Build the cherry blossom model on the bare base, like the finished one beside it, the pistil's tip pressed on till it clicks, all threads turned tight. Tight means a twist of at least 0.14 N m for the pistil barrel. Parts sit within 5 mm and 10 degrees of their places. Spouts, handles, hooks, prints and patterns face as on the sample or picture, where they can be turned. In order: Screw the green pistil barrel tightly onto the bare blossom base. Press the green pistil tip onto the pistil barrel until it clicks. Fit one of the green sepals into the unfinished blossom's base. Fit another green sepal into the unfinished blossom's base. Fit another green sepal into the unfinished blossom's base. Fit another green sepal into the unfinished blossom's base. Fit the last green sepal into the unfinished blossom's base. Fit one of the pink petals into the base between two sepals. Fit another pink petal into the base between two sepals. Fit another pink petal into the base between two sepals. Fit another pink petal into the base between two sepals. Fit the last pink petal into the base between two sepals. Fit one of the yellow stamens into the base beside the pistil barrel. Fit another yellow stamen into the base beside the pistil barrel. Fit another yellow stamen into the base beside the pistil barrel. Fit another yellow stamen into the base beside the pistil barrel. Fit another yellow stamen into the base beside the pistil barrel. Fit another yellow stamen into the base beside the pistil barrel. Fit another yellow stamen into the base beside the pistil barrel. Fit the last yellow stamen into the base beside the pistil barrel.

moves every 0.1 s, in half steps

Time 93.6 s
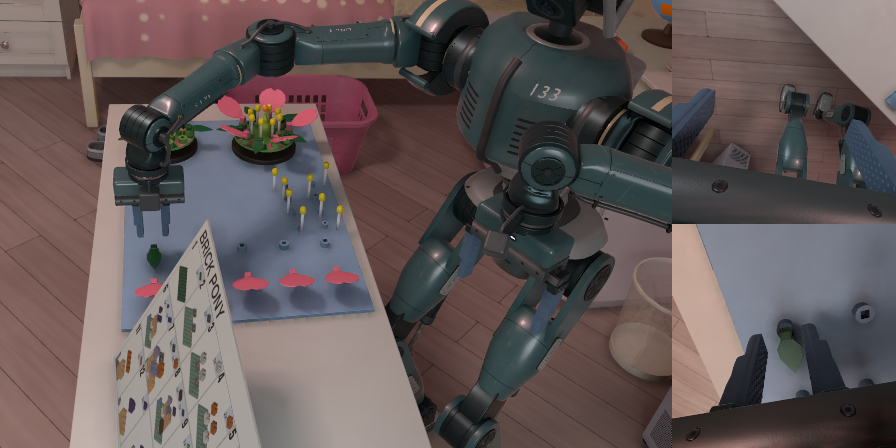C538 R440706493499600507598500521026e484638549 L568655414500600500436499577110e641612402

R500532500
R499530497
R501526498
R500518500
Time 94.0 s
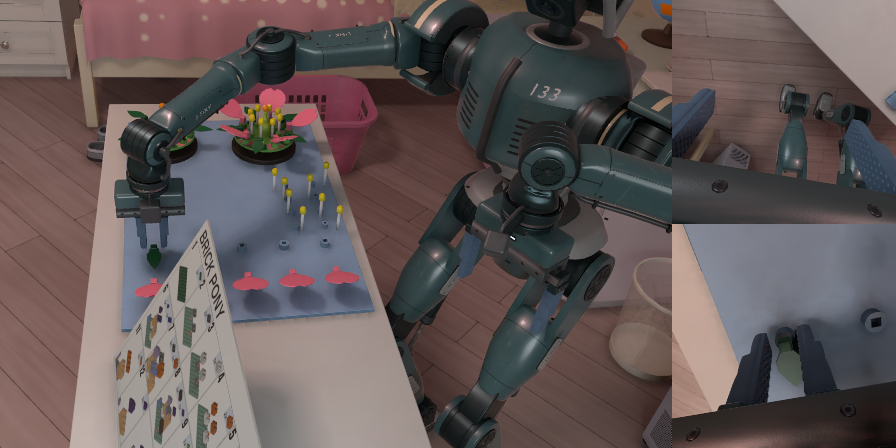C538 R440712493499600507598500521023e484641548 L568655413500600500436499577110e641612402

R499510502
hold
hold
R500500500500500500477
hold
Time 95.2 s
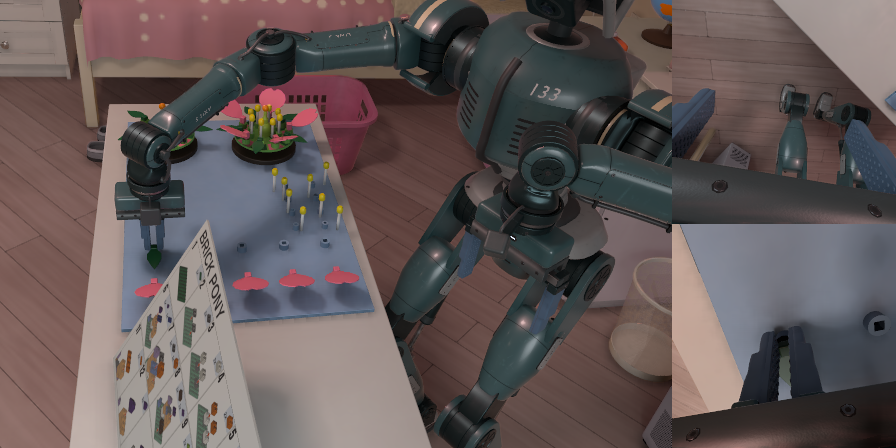C538 R440713493499600507598500521010e484642548 L568655414500600500436499577110e641612402

R501474503
R499468516498498499500
R497472535
R492478563498496499500
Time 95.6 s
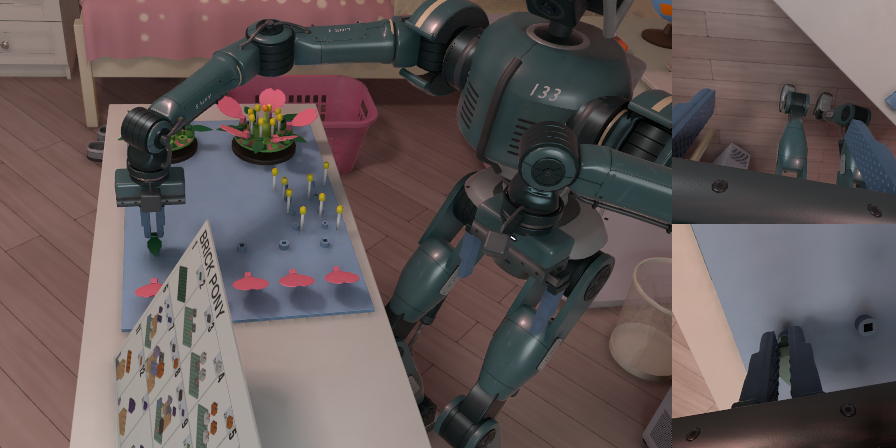C538 R440707496499600506598500522010e483639553 L568655413500600501436499577110e641612402

R490480587498494499500
R489484608498492499500
R489486616498492499500
R487486620498492499500
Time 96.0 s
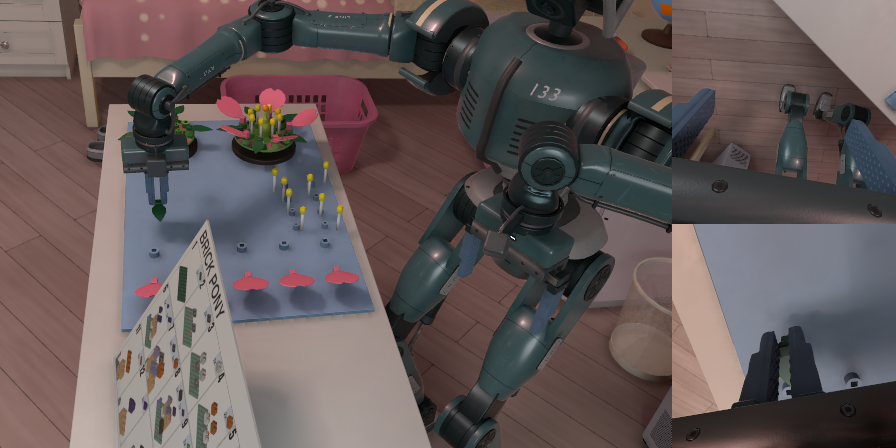C538 R438703517498600505596500527010e483637574 L568655414500600501436499577110e641612402

R487486620498492499500
R487488620497492497500
R487488620497492497500
R487490620498492499500
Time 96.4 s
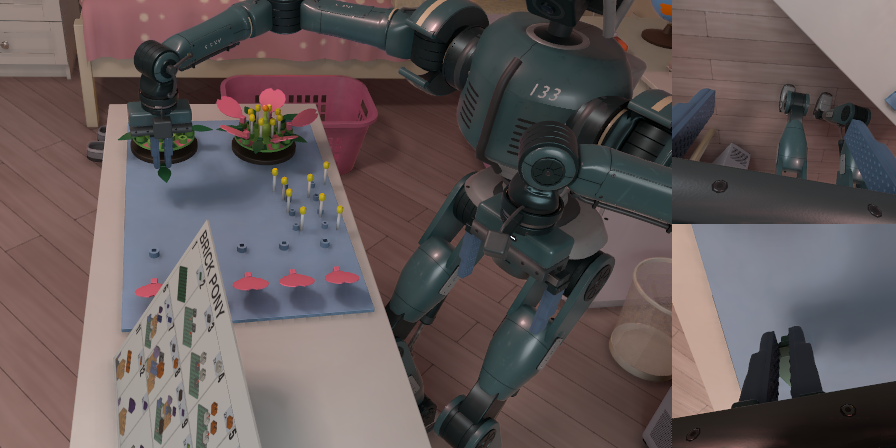C538 R435700543500600502595500533010e488635594 L568655414500600501436499577110e641612402

R487490616498494499500
R489492604498494499500
R491492590498494499500
R494494561
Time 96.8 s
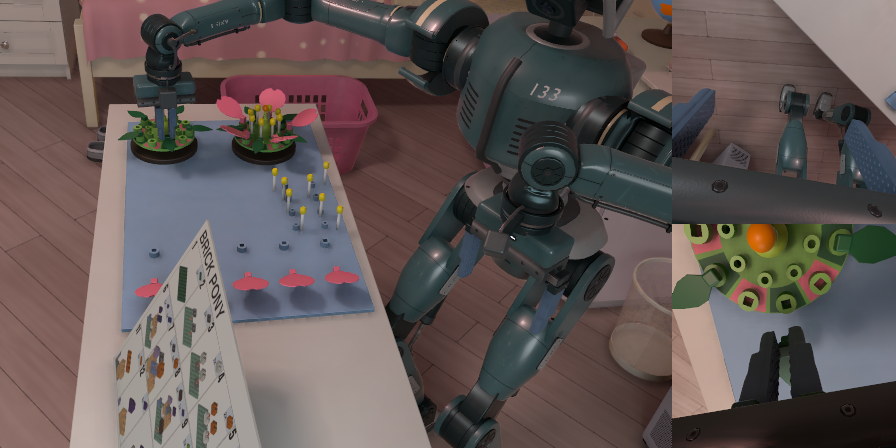C538 R433698565500600500593500537010e495635606 L568655414500600501436499577110e641612402

R495494534500498500500
R497498514
hold
hold
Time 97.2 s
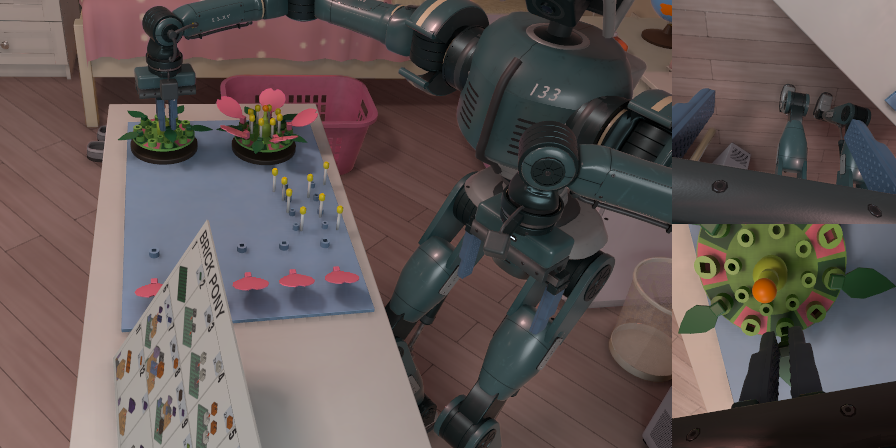C538 R432698569500600500592500538010e496635608 L568655414500600500436499577110e641612402

hold
R500502500
R499506502501500498500
R499510502
R499512502
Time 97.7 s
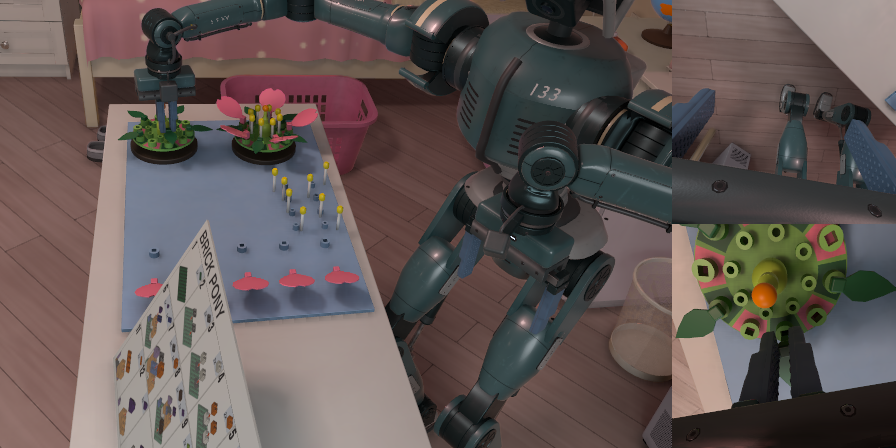C538 R432699570501600501592499538010e496635608 L568655414500600500436499577110e641612402

R500512500
R500510500
R500510500
R500510500
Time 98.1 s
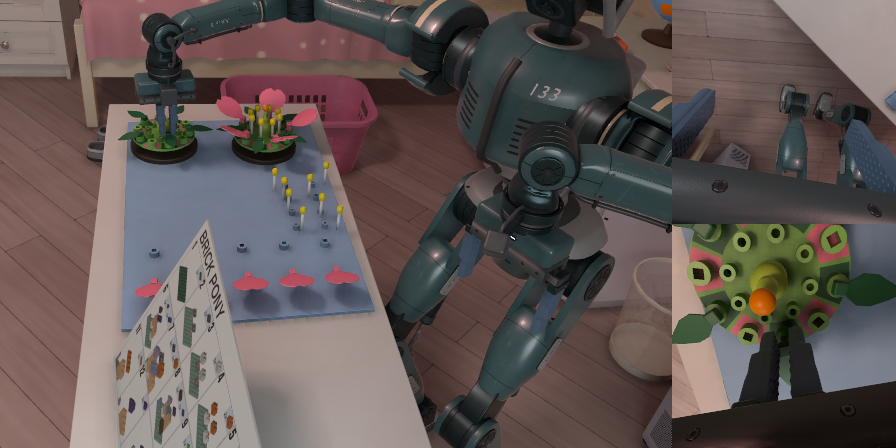C538 R432701570500600501592499538010e496636607 L568655414500600500436499577110e641612402

R500512500
R500514500
R500512500
R500512500
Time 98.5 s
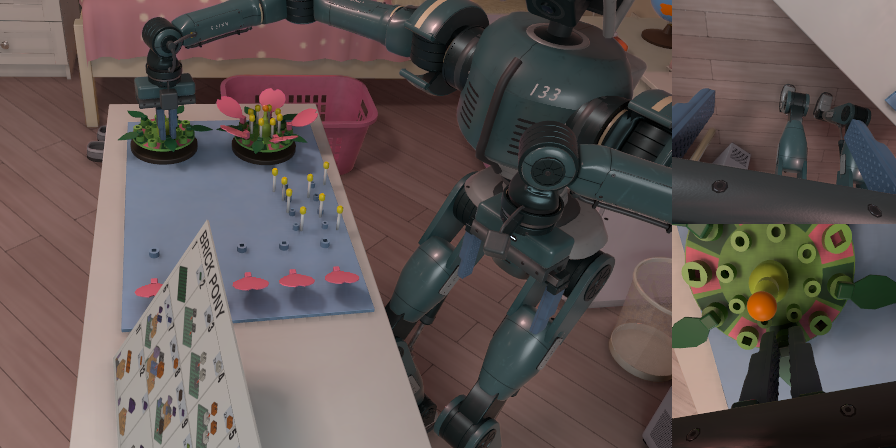C538 R432703570500600501592499538010e496636607 L568655413500600500436499577110e641612402

R500512500
R502512501
R502516501
R502520501
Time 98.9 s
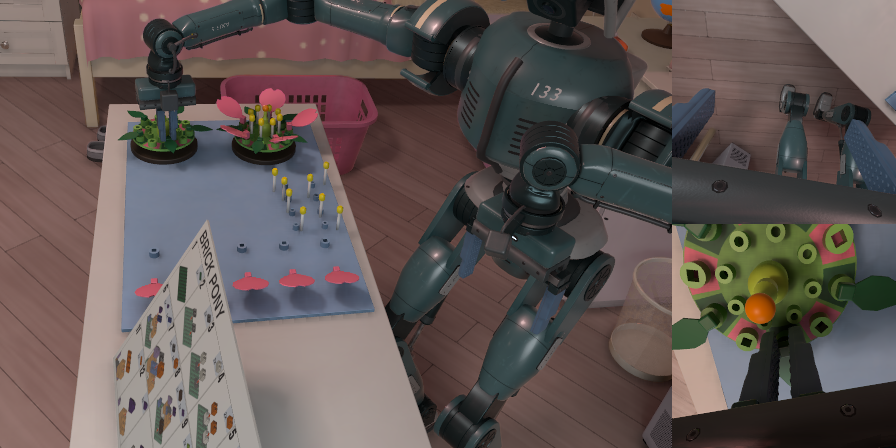C538 R432704570500600500592500538010e496636607 L569655413500600501436499577110e641611402

R498502499500500500500
R500502500
hold
hold
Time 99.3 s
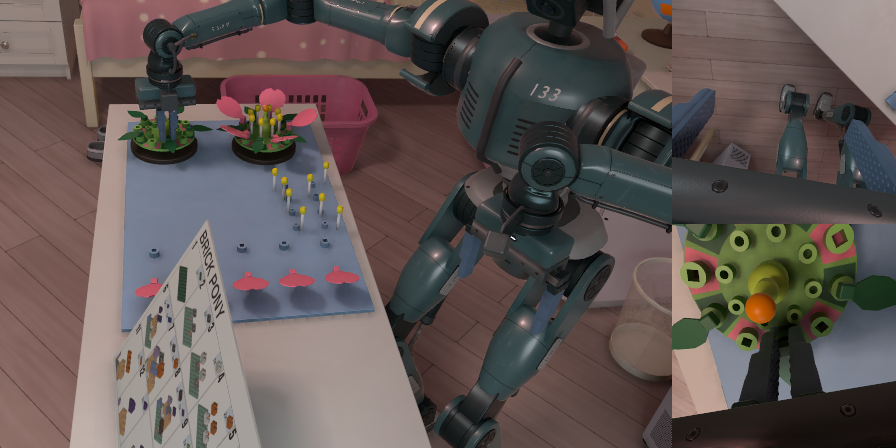C538 R432704570500600500593500538010e496636607 L568655413500600500436499577110e641612402

hold
R500502500501500498500
R500502500501500498510
R500502500501500498506
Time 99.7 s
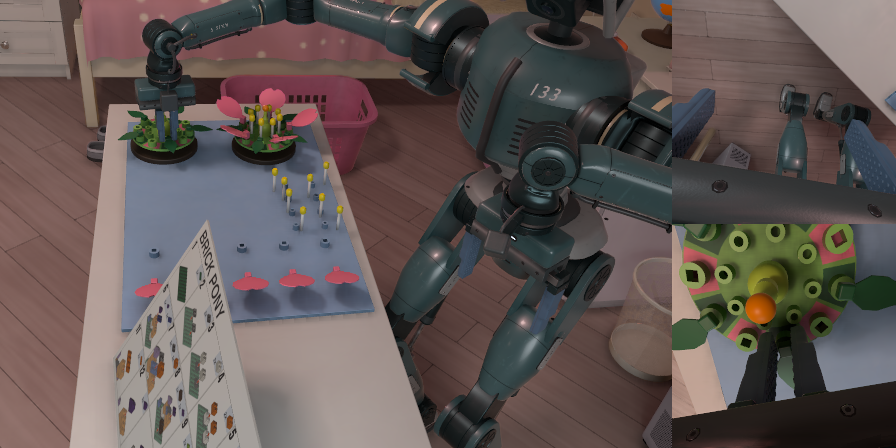C538 R432704570501600501593499538018e495636607 L568655413500600500436499577110e641612402

hold
R500494500
R502486501500500500527
R506478496499492502500
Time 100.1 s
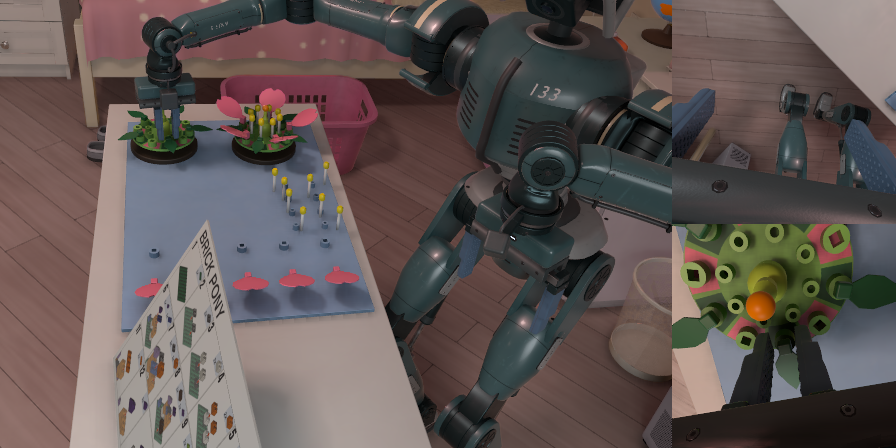C538 R432702570501600501592499538024e495636607 L568655414500600500436499577110e641612402

R512476489499476502500
R522478478500454500500
R534482467502430501500
R544486458502412501500
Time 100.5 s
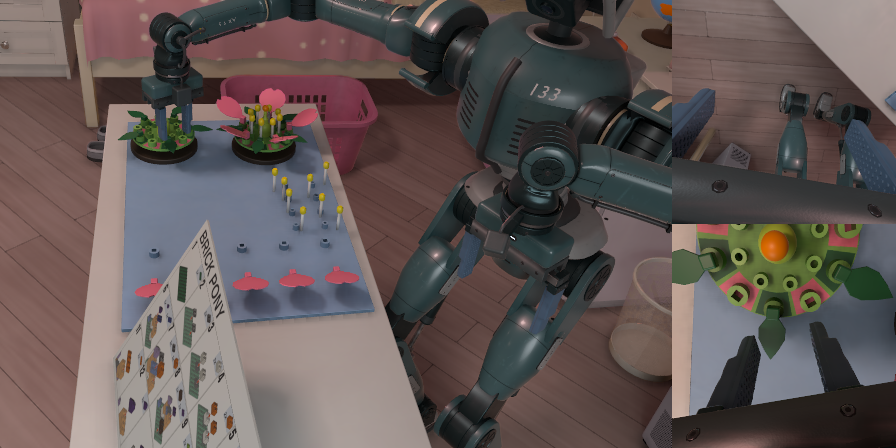C538 R438698564500600501571499571043e497635609 L568655414500600500436500577110e641612402

R550490451500402500500
R552496450500398500500
R552498450500396500500
R552500450500396500500
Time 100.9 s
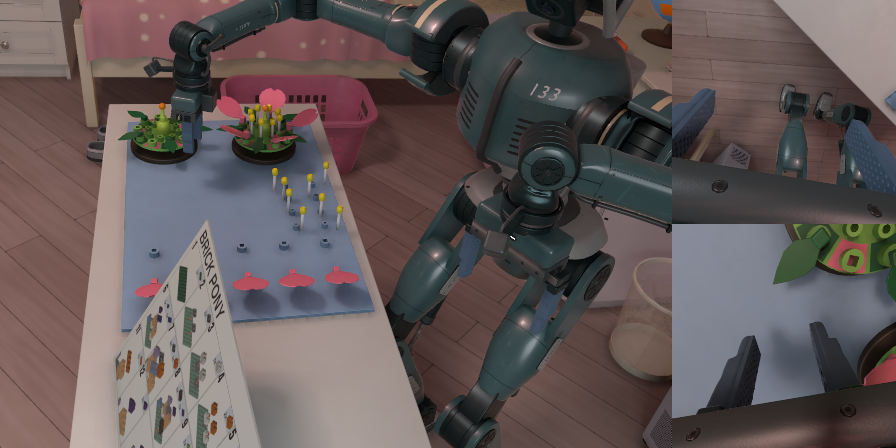C538 R449697554499600501504499600043e498635610 L568655414500600500436500577110e641612402

R552502450500398500500
R552502450498398499500e493494496
R551502449497396501500
R551502449497396501500
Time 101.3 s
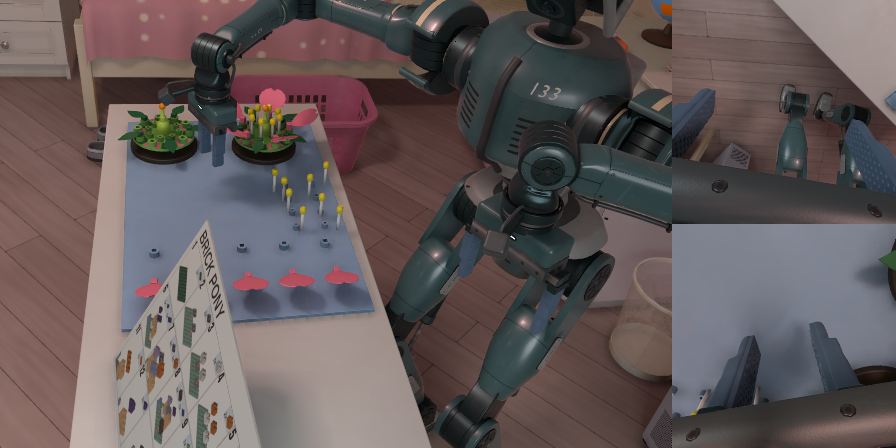C538 R460697543498600499434500575043e497635609 L568655414500600500436499577110e641611402

R552504450500396500500
R551504449498398499500
R553504448498396499500
R552504450498398499500
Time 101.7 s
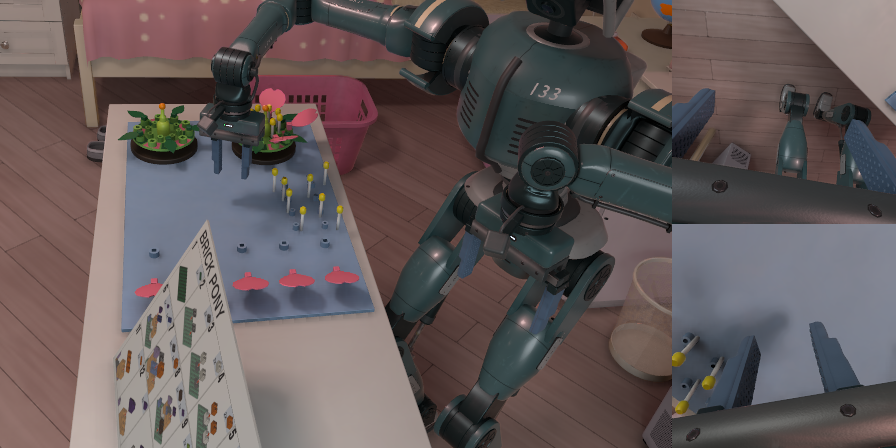C538 R471698532500600498400500510043e494636605 L568655414500600500436500577110e641611402

R552504450498398499500e481498468
R552502450498398499500
R554502451498396499500
R554504451498396499500
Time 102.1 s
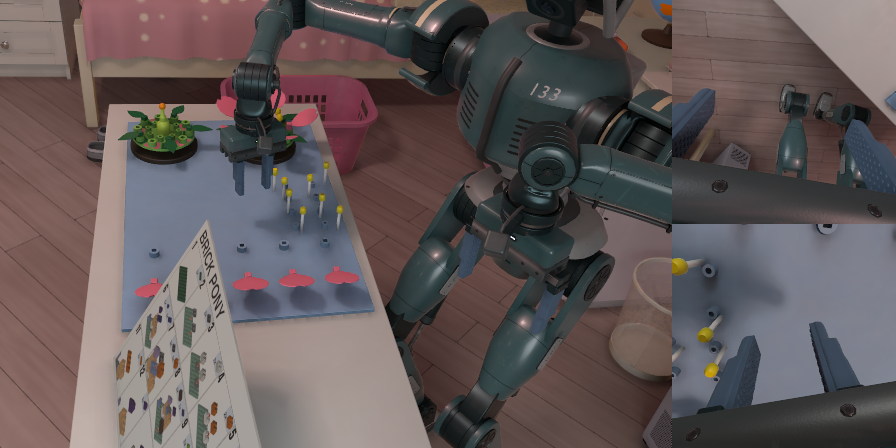C538 R482699522503600498421501439043e490636598 L568655414500600500436500577110e641612402

R552504450498396499500
R552504450498398499500e480500447
R552504452499398497500e480496445
R552502452499396497500
